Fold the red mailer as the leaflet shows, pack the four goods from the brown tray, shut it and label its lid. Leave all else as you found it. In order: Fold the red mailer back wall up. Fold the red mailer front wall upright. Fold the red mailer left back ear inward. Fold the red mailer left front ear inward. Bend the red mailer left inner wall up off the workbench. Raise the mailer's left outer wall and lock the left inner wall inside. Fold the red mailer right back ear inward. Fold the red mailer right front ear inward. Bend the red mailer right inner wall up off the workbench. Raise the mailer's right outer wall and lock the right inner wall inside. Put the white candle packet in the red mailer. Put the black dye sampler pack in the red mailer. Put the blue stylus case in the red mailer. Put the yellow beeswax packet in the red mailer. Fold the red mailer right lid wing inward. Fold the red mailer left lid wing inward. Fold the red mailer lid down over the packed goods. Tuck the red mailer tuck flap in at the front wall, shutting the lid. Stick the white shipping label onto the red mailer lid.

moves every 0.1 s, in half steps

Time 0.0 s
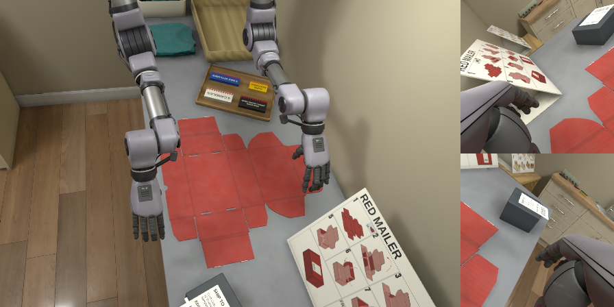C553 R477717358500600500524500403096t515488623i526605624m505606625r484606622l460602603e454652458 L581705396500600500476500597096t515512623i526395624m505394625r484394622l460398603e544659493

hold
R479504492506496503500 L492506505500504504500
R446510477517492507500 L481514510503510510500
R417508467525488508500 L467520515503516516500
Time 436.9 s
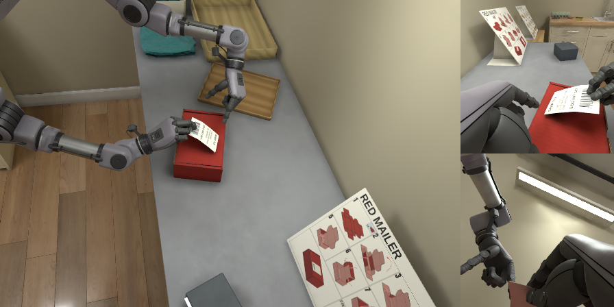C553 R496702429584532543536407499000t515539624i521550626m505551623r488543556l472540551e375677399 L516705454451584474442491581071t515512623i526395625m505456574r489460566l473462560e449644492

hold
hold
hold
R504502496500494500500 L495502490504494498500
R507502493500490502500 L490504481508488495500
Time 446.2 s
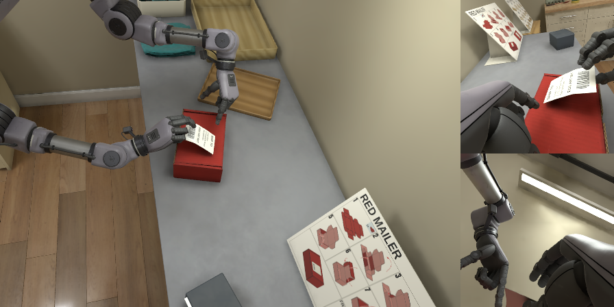C553 R494700426583535543537407503026t515525624i522566626m505566625r489540566l473538559e371677397 L512707454461591485444489582071t515512623i526396625m505456574r489460566l473462560e439654487

R519520514500500502500 L510510471
R503526508500500504500 L503512468
R492528501501500506500 L495510470
R490528499501500508500t501501501 L490508473
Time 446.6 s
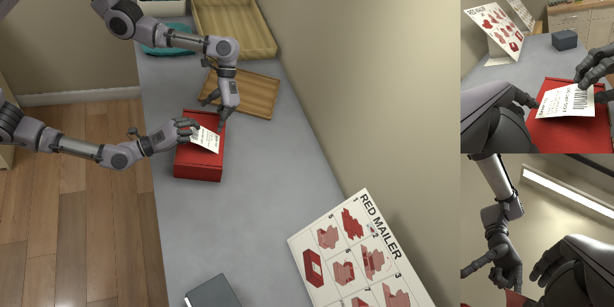C553 R497704428583536543539408503026t515524624i522566626m505566625r489540566l473538559e375677398 L513709448461591484442489581071t515512623i526396625m505456574r489460566l473462560e440651484

R490526499501500508500 L488508475
R492524501501500508500 L488508477
R494524501499500512500 L486510481
R494524501499500512500 L486512483
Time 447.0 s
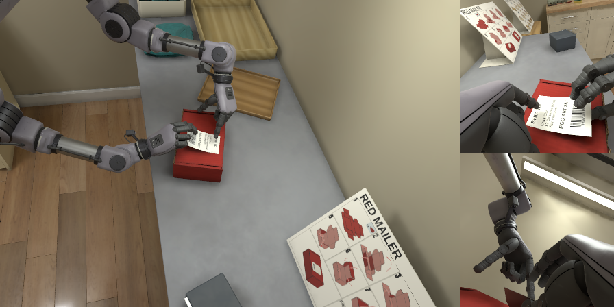C553 R495710428580541543544410503026t515525625i522566626m505566625r489540566l473538559e374677399 L510711443461591484442490581071t515512623i526396625m505456574r489460566l473462560e438653481

R494516501501500510500 L491518491
R498508500 L498522496500502500500
R500502500500500502500 L500524500
L498526502502502500500
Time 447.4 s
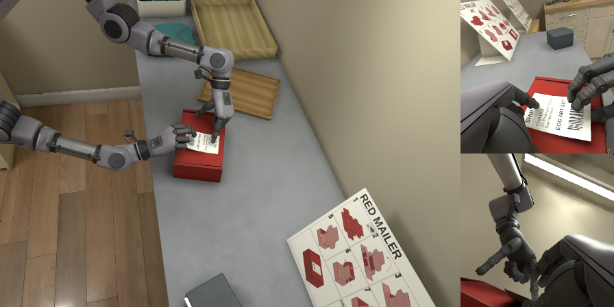C553 R494713428578546543550413502026t515525625i522566626m505566625r489540566l473538559e373677399 L509716441461591484443489582071t515512623i526396625m505456574r489460566l473462560e438652480

Rt499500500 L498522502
L498516502
L496518502
L494516503502500502500i500498499
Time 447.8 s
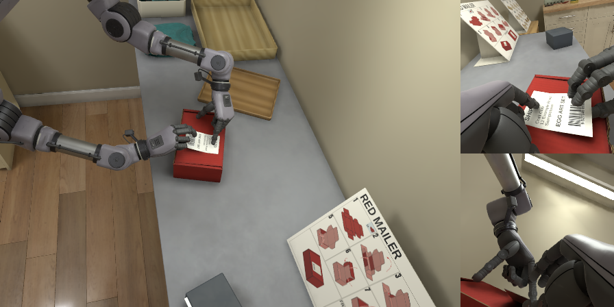C553 R494713428578546543550413502026t515525625i522566626m505566625r489540566l473538559e373677399 L509717441462591484444491582071t515512623i526397625m505456574r489460566l473462560e439652481

hold
Li500497499
Rt500500499
hold
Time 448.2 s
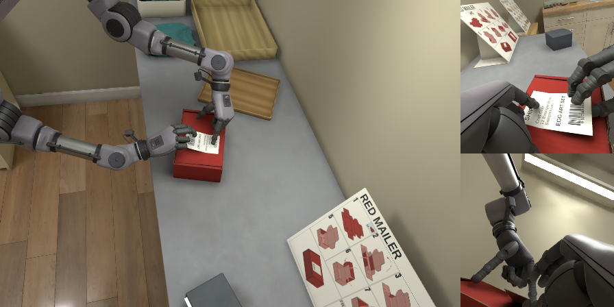C553 R494713428578546543550413502025t515525625i522566626m505566625r489540566l473538559e373677399 L509718441462591483444493583071t515512623i526396625m505456574r489460566l473462560e439652481

L496510500
L496498498
L494484499
L488474499506506501500
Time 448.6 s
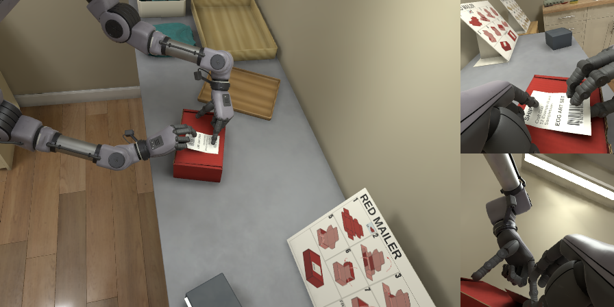C553 R494713428578546543550413502025t515525624i522566626m505566625r489540566l473538559e373677399 L508717441461591484444491583072t515512623i526394624m505456574r489460566l473462560e438653481

Rt501500501 L482474504504514502500i500501500
R502500500500500502500 L480486504502518502500
R502500500500500504500 L478500502500518500500
R504502502499500508500 L482510502500516500500
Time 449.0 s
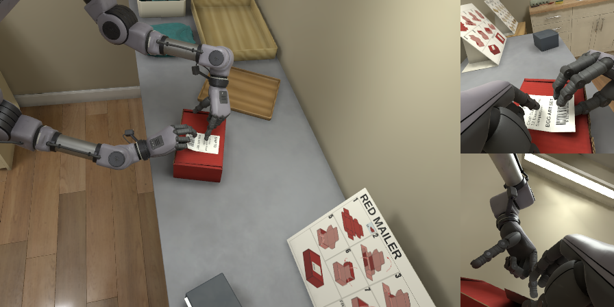C553 R494713428577546543551414502026t515525625i522566626m505566625r489540566l473538559e373677399 L505713442460591490453489588070t515512623i526398626m505456574r489460566l473462560e436653479

R504502502499500512500 L486518501500510502500
R506500499501500512500 L496522500
R504500500501500510500 L500524500500502500500
L500518500
